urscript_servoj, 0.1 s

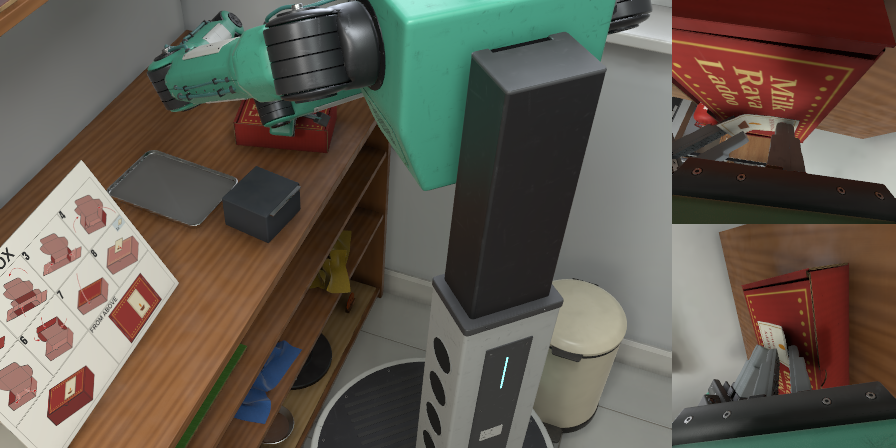R joints 51 -11 -95 67 6 -100 24, 566 130 901, 68 -37 -64, -55 31 -77, 12. L joints 56 22 -73 51 109 -83 -106, 627 113 899, -40 -59 -71, 83 -56 0, 0. Torso joints 806. Base. Camera -883 567 1999, 68 -25 -69, -35 -94 -1
servoj([0.8822, -0.1997, -1.6592, 1.1684, 0.1105, -1.7419, 0.4145]) # right
rq_move(226) # right
servoj([0.9856, 0.3872, -1.2705, 0.8918, 1.8961, -1.4409, -1.8461]) # left
rq_move(255) # left
set_torso([0.806])
set_base([0.000, 0.000, 0.0000])

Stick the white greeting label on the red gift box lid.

servoj([0.8790, -0.2028, -1.6584, 1.1707, 0.1133, -1.7455, 0.4148]) # right
rq_move(224) # right
servoj([0.9815, 0.3837, -1.2747, 0.8867, 1.8899, -1.4345, -1.8486]) # left
set_base([0.000, 0.000, -0.0001])
